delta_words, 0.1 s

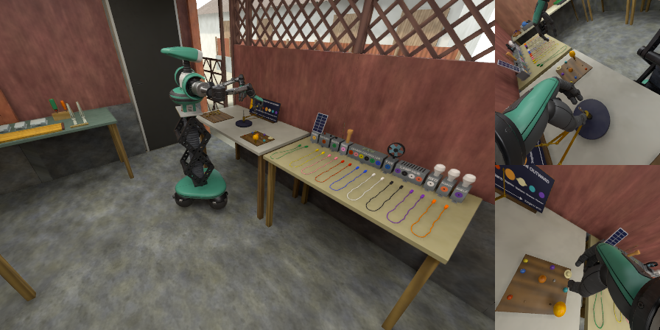R 82 587 1849, 0 100 0, 91 0 42, 20, tips 15 22 125, 15 72 125, 6 43 74, -10 40 66, -21 39 60. L -80 607 2233, -21 97 -8, -36 0 93, 28, tips 15 -26 124, 24 -69 125, 6 -68 125, -10 -39 63, -22 -39 58. Base. Camera 1659, -1 53 85, 100 1 0

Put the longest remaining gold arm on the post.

R left 1 tipaway 0 open 1t500501500i500500500m500500500r500500500l501500499 L left 45 up 6 away 32 tipright 1 open 1t500500500i500500500m500501500r500500502l500500501 B500500500
